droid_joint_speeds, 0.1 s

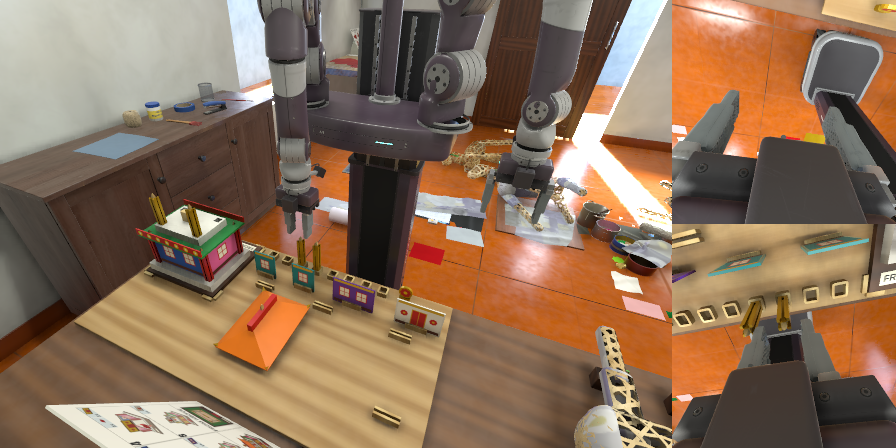R joints -23 31 44 110 1 -5 22, 296 -90 873, 0 0 -100, -1 -100 0, 37. L joints 61 -2 49 124 1 8 -62, 165 375 983, 1 1 -100, 0 -100 -1, 94. Torso joints 804. Base. Camera 893 280 1384, -75 -33 -58, -41 91 1

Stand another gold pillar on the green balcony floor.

[0.00, 0.19, 0.06, -0.15, -0.02, -0.10, 0.02, 0.60, 0.00, 0.00, 0.00, 0.00, 0.00, 0.01, 0.01, 0.00, -0.001, 0.000, 0.000, 0.00]
